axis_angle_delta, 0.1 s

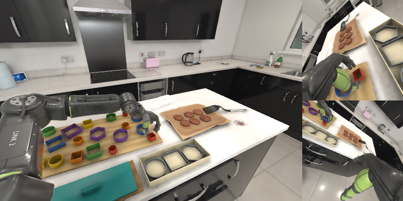R 448 -230 1198, 0 0 -100, 76 65 0, 96, tips 15 -12 123, 21 106 124, 4 106 125, -13 107 122, -28 104 102. L 525 305 1009, 1 0 -100, -93 37 0, 43, tips 15 -18 125, 24 -76 125, 7 -76 125, -10 -40 66, -22 -39 60. Base. Camera 101 48 1442, 76 46 -46, 52 -86 0

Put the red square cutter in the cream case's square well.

right position: 0.0 0.0 0.0; thumb: 0.0 0.0 0.0
left position: 0.2 0.1 -1.4; rotation: 0.20 0.98 0.00 0.8; gripper: 4.3; thumb: 0.0 0.0 0.0; index: 0.0 0.0 0.0; middle: 0.0 0.0 0.0; ring: 0.0 0.0 0.0; little: 0.0 0.0 0.0
base: 0.0 0.0 0.0
